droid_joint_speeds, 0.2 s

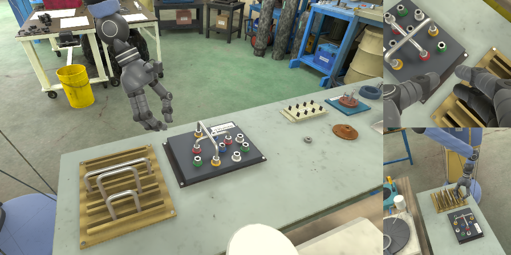R joints 117 20 -128 112 -73 -8 -52, 779 -172 166, 34 -33 -88, -65 -76 3, 20, tips 0 -22 177, 15 20 178, -15 20 178. Torso joints 623. Camera 759 -699 562, 15 76 -63, 98 -20 -1

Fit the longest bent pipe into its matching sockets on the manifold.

[0.08, -0.02, -0.08, 0.26, -0.04, 0.00, -0.49, 0.86, 0.000, 0.000, 0.000, 0.000, 0.000, 0.000, 0.000, 0.000, 0.000, 0.002]
